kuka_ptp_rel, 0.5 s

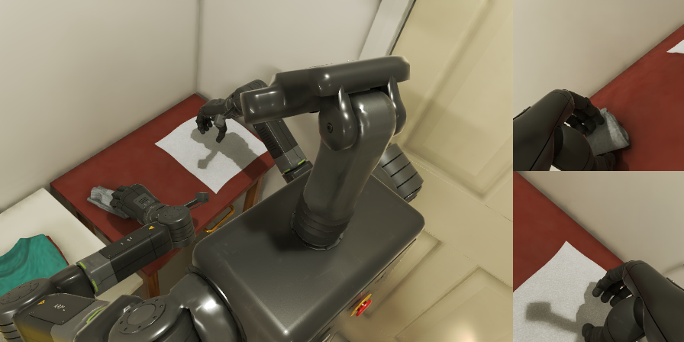R joints 23 15 0 100 22 -85 -8, 520 -262 846, 0 0 -100, 98 21 0, 38, tips 15 20 124, 21 73 126, 4 73 125, -13 74 122, -27 75 109. L joints 50 22 -93 107 -14 -92 97, 450 30 807, 42 5 -91, -90 -10 -42, 41, tips 15 -19 124, 21 -75 125, 4 -75 125, -13 -76 121, -27 -78 109. Torso joints 309. Base. Camera -116 290 1699, 41 -51 -76, -66 -74 14

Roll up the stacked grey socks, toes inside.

R: GRIP(37.8)
L: PTP_REL {A1 -0.33, A2 -0.09, A3 -0.96, A4 -0.36, A5 -2.31, A6 -0.19, A7 0.69}
L: GRIP(30.2)
L: SET_thumb({thumb_x -0.3, thumb_y -6.3, thumb_z -0.2})
L: SET_index({index_x 0.3, index_y 6.7, index_z 0.2})
L: SET_middle({middle_x 0.0, middle_y 6.1, middle_z 0.0})
L: SET_ring({ring_x 0.0, ring_y 5.3, ring_z -0.2})
L: SET_little({little_x 0.5, little_y 3.3, little_z 0.3})
